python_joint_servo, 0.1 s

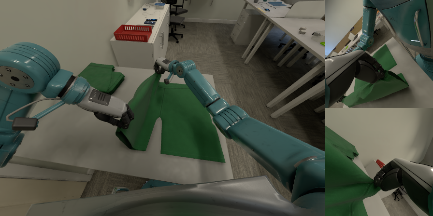R joints 56 7 -33 67 36 -38 -7, 719 -37 119, 43 27 -86, 73 46 50, 0, tips 16 46 122, 21 57 125, 3 53 123. L joints 60 40 -36 135 93 -92 -10, 330 105 213, 0 0 -100, 5 100 0, 0, tips 16 -44 123, 22 -56 125, 4 -51 123. Torso joints 257. Base. Head -6 54. Camera 160 -7 521, 58 -6 -81, -10 -100 0
right.servo_j([0.985, 0.127, -0.568, 1.175, 0.622, -0.666, -0.123])
right.gripper.move(0.000)
right.move_thumb(0.016, 0.046, 0.122)
right.move_index(0.021, 0.057, 0.125)
right.move_middle(0.003, 0.053, 0.123)
left.servo_j([1.055, 0.697, -0.635, 2.362, 1.625, -1.601, -0.183])
left.gripper.move(0.000)
left.move_thumb(0.016, -0.044, 0.123)
left.move_index(0.022, -0.056, 0.125)
left.move_middle(0.004, -0.051, 0.123)
torso.move(0.257)
base.move(0.000, 0.000, 0.000)
head.move(-0.100, 0.948)

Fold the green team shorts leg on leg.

right.servo_j([1.030, 0.062, -0.596, 1.081, 0.636, -0.635, -0.153])
right.move_thumb(0.021, 0.077, 0.103)
right.move_index(0.019, 0.032, 0.113)
right.move_middle(0.005, 0.043, 0.118)
left.servo_j([1.021, 0.767, -0.585, 2.383, 1.653, -1.588, -0.200])
left.move_thumb(0.020, -0.078, 0.103)
left.move_index(0.019, -0.031, 0.112)
left.move_middle(0.005, -0.042, 0.118)
base.move(-0.003, -0.008, -0.027)
